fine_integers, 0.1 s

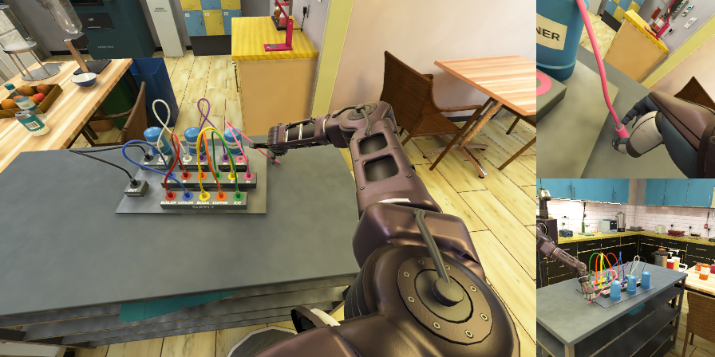R 578 -407 24, 4 5 -100, 72 -70 0, 12, tips 12 22 104, 13 57 105, 5 36 63, -8 34 56, -18 33 50. Base. Head -36 49. Camera 115 -49 585, 54 -38 -75, -58 -81 0
57839,-40714,2358,-28670,-12076,-893,1243,1246,2187,10406,1294,5746,10488,541,3633,6264,-814,3385,5583,-1788,3319,4973,0,0,0,-6213,8513

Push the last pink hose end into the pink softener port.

57857,-40809,2363,-28675,-12065,-898,951,1246,2582,10406,1294,5448,10489,533,3644,6229,-819,3314,5531,-1742,3325,4918,9,12,-1,-6221,8510
